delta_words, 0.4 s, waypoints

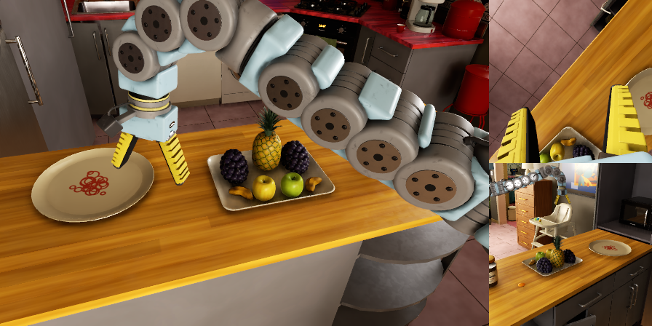R -157 399 495, -9 99 -6, -96 -8 26, 92. Base. Camera 738, 2 60 80, 100 -4 0

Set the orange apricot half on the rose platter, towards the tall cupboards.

R away 2 tipaway 0 B555500412
